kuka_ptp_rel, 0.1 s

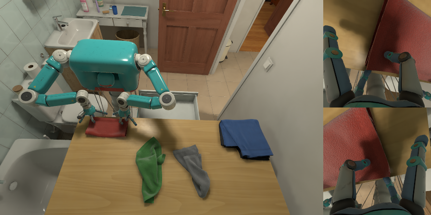R joints 67 40 -80 132 57 -86 -99, 313 -97 864, 19 9 -98, -89 -41 -21, 45, tips 0 -29 123, 93 0 111, 0 29 123, -96 0 108. L joints 71 47 -85 135 -122 80 81, 314 130 864, 19 -8 -98, 89 -41 21, 46, tips 0 30 123, 96 0 108, 0 -29 123, -96 0 108. Torso joints 449. Base. Camera 883 376 1881, -57 2 -82, -3 100 4

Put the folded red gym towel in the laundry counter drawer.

R: PTP_REL {A1 -0.07, A2 -0.15, A3 -0.10, A4 -0.11, A5 -0.15, A6 0.01, A7 0.04}
R: GRIP(45.9)
L: PTP_REL {A1 -0.13, A2 -0.02, A3 -0.09, A4 -0.16, A5 -0.17, A6 -0.11, A7 -0.11}
L: GRIP(45.6)
